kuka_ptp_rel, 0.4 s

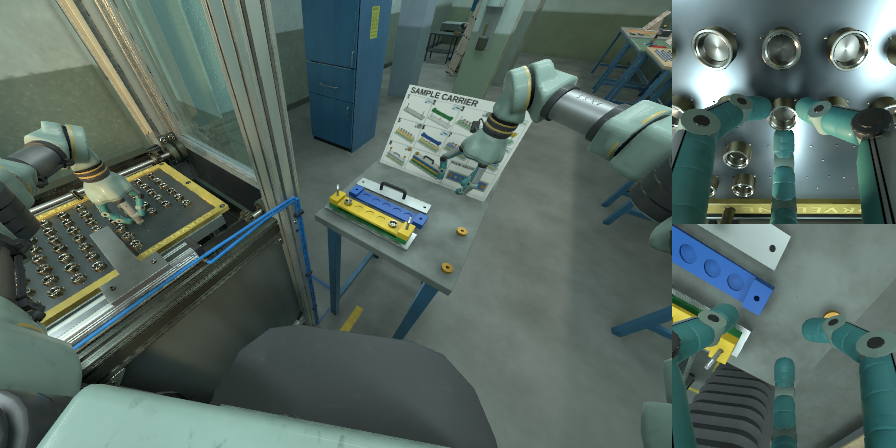R joints 100 32 -97 60 -110 104 -65, 641 -246 160, 6 13 -99, -48 -86 -14, 48, tips 0 -47 147, 21 12 146, -21 13 146. L joints 91 62 -101 38 -112 100 -54, 484 668 53, 0 0 -100, 100 3 0, 21, tips 0 19 146, 17 -10 147, -15 -9 146. Torso joints 398. Base. Head 8 47. Camera 106 13 532, 67 9 -74, 14 -99 0

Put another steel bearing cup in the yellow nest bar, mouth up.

R: GRIP(48.0)
L: PTP_REL {A1 3.56, A2 0.23, A3 -1.34, A4 0.60, A5 -1.90, A6 3.16, A7 -1.08}
L: GRIP(6.4)
L: SET_thumb({thumb_x 0.0, thumb_y -1.1, thumb_z 0.3})
L: SET_index({index_x -1.0, index_y 1.2, index_z -0.1})
